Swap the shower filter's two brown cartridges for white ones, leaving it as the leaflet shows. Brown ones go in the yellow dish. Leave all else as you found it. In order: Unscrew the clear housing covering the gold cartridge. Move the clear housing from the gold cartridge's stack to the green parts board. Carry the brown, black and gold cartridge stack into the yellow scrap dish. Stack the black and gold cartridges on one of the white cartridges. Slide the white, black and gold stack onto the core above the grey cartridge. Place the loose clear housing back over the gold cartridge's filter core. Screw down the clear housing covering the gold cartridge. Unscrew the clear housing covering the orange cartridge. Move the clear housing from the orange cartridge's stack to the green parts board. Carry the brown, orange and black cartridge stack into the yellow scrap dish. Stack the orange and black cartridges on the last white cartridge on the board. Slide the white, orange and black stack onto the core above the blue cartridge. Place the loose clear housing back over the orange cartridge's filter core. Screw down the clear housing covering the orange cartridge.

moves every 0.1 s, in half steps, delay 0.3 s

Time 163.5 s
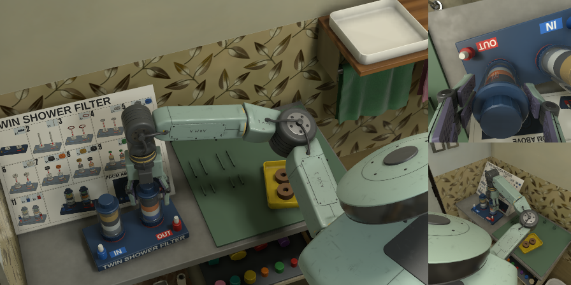C545 R451834534500600500403500476067e537797547

R501502502500386500500e502496499
R500500500500386500500
R502498499500384500500e500502500
R500500500500388500500e501492497
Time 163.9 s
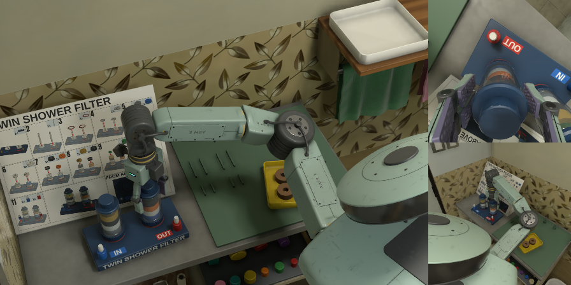C545 R450834534500600500452500412067e536799547

R498502501500388500500
R500498500500388500500
R500500500500392500481e502494499
R500500500500432500500
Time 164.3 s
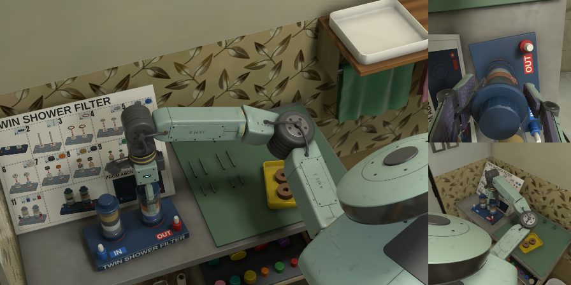C545 R450835534500600500533500406067e536798547

R502500499500474500500e505484496
hold
hold
hold
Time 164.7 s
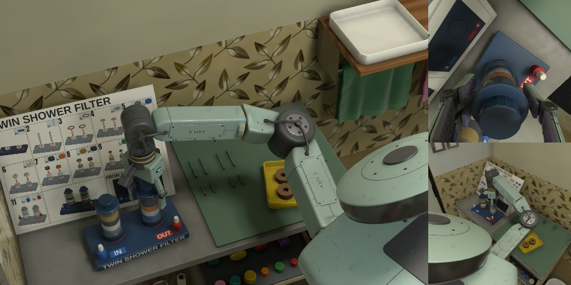C545 R450834534500600500586500449062e536797547

hold
hold
R500502500500540500500
R500502500500580500500
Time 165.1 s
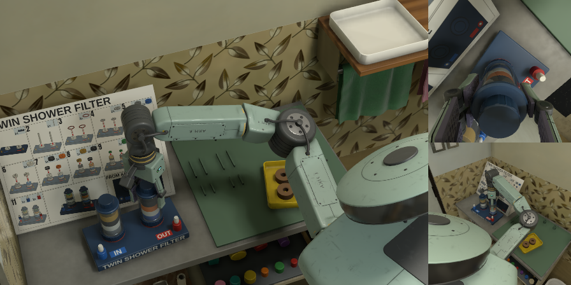C545 R450834534500600500587500451057e537796546

R500502500500600500500
R500502500499600498500
R500502500499602498500
R500502500499600498500
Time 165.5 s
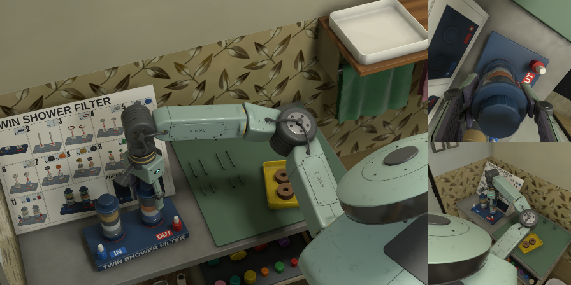C545 R450834534500600500570500429056e537794546

R501502502499598498500e504484494
R503502501500600500500e501504502
R503502501500600500500
R502502499500598500500e501502502
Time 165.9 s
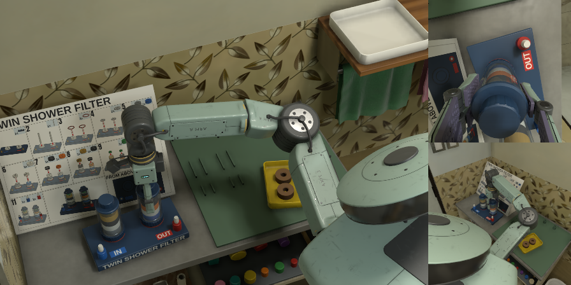C545 R450834534500600500505500400056e539789544

R500502500500598500500e499506503
R502502499500600500500
R503502501498600501500e501504502
R503502501498598501500e502506504
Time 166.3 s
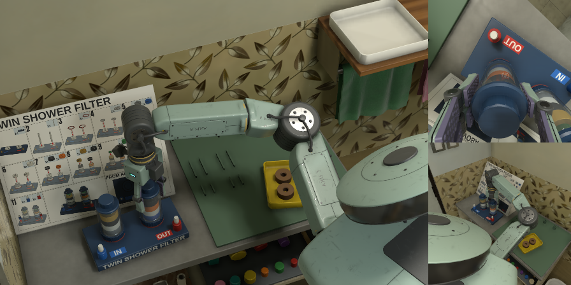C545 R450835534500600500438500422056e539788544

R503502501498590501500
R502502499498578501500e498510505
R502502499500558500500
R502502499500540500500
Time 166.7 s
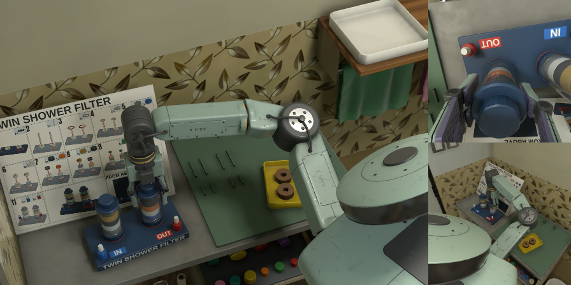C545 R450835534500600500402500482056e539789544

R502502499498524501500
hold
hold
R502502499500504500517
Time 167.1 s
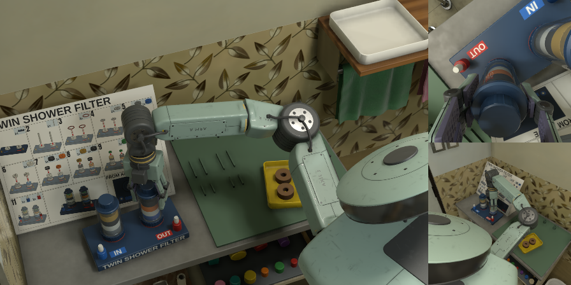C545 R450835534500600501403500524057e539789544

hold
hold
hold
hold
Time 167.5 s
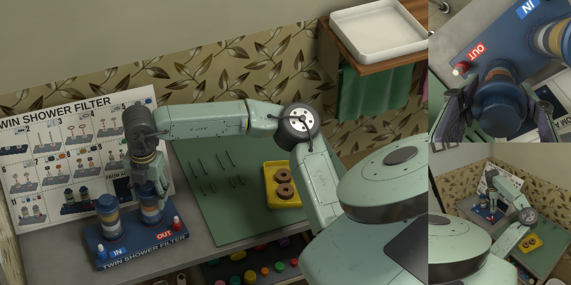C545 R450835534500600500404500527057e539789544

hold
hold
hold
R498486501
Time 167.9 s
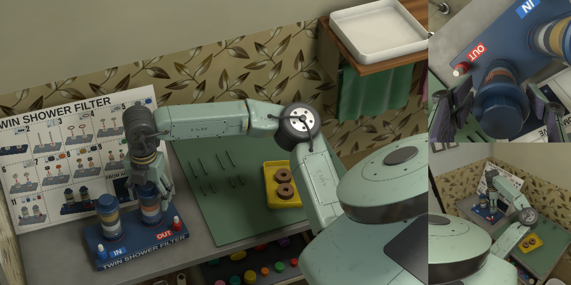C545 R451835534500600500404500528074e539789544

R500468500
R499440498
R499422498e488474484
R499416498
R502428499
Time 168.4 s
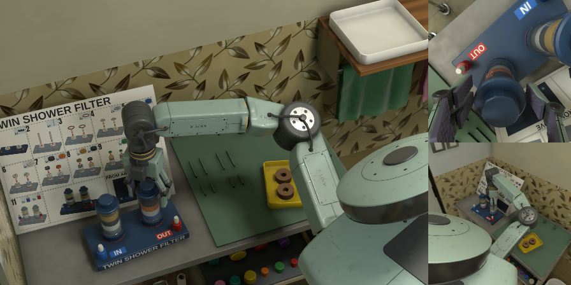C545 R451831534499600500404500528074e539788544

R514450491
R530474479500500500526
R552484465
R568486452e556490507
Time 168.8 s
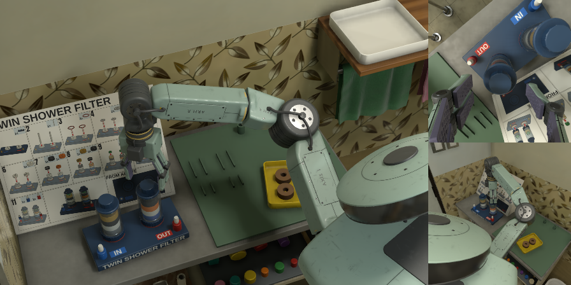C545 R451814533499600500404499528074e537782540

R576486446499500498500e552512517
R574488450e545516516
R555490463e537504507
R538494473e525498502
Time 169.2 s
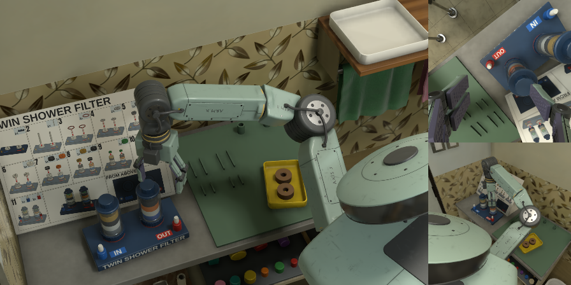C545 R462811525499600501404499528088e546778540

R518498487
hold
hold
hold
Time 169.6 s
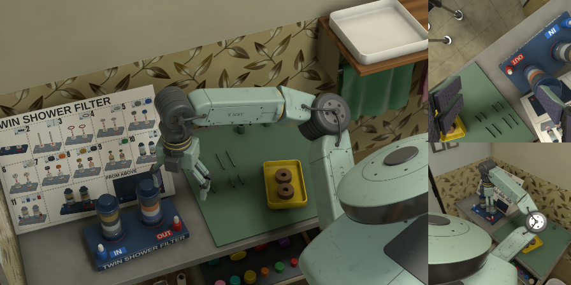C545 R473809518499600500404499528100e554780542

hold
hold
hold
hold
